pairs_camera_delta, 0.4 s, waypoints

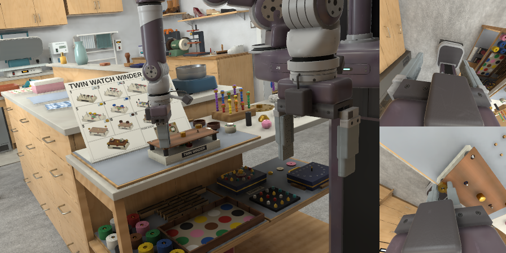R -77 49 1066, 10 96 25, 6 -26 96, 24. L 191 49 529, 11 96 26, -60 -15 79, 94. Base. Camera 401, -10 -96 -26

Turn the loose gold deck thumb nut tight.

R: position x=-1 y=+0 z=+0 rotation rx=+2.5 ry=+18.9 rz=+4.8 grip=-10 | L: position x=+0 y=+0 z=+0 rotation rx=+0.0 ry=+0.0 rz=+0.1 | base forward=+0 left=+0 turn_left=+0.0
